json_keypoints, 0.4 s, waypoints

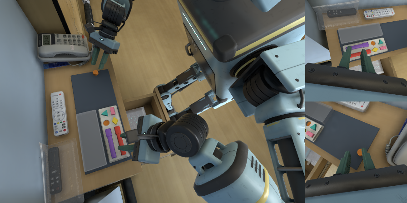R 491 -122 189, 49 41 -76, 65 -76 0, 29. L 467 244 267, 59 -27 -76, -42 -91 0, 25. Base. Camera 478 340 721, -26 -39 -88, -94 32 14
{"right": {"points": [431.7, -172.1, 280.4, 475.0, -103.7, 188.5, 506.6, -140.9, 188.7]}, "left": {"points": [396.1, 276.6, 358.5, 457.4, 224.0, 267.0, 476.1, 264.7, 267.1]}, "base": [0.0, 0.0, 0.000]}

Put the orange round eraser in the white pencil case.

{"right": {"points": [431.3, -180.2, 280.6, 474.0, -111.8, 188.4, 505.8, -148.8, 188.6]}, "left": {"points": [396.2, 276.9, 358.5, 457.6, 224.3, 267.0, 476.2, 265.0, 267.1]}, "base": [-0.2, 0.1, 0.000]}
